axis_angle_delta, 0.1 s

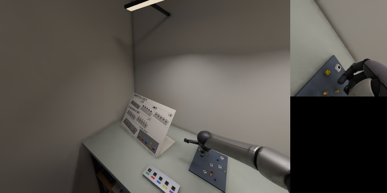R 622 -295 32, -4 -7 -100, 84 -55 0, 15, tips 14 20 91, 14 58 91, 5 37 62, -8 34 55. Base. Camera 144 5 563, 93 7 -36, 7 -100 0

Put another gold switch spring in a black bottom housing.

position: 0.0 -0.1 -0.4; gripper: 1.1; thumb: 0.0 0.5 -0.1; index: 0.0 -0.4 0.0; middle: 0.0 0.0 -0.1; ring: 0.0 0.0 0.0
base: 0.0 0.0 0.0
